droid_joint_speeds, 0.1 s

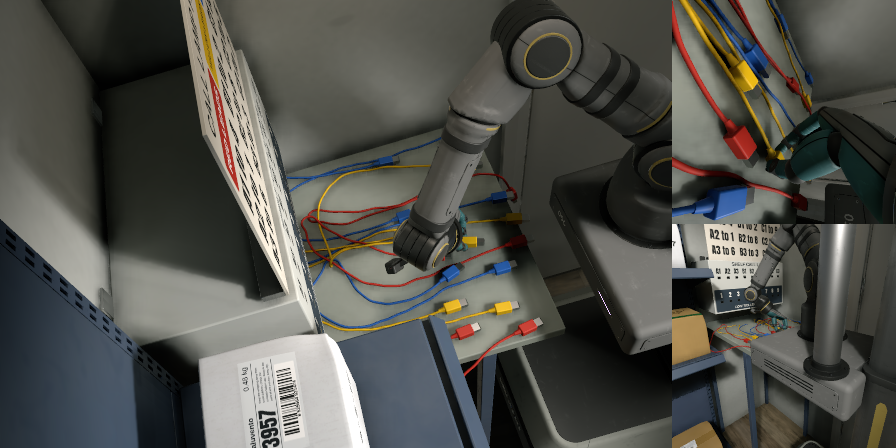R joints 28 41 32 116 -49 75 137, 330 -80 856, -36 11 -93, -31 -95 0, 2, tips 13 29 105, 13 51 105, 5 37 61. Torso joints 578. Base. Camera 509 484 1883, 2 -55 -84, -96 23 -17

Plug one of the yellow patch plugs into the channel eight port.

[0.00, 0.00, 0.00, 0.00, 0.00, 0.00, 0.00, 1.00, 0.000, 0.000, 0.000, 0.000, 0.000, 0.000, 0.000, 0.002, -0.016, 0.000, 0.000, 0.000, 0.00]
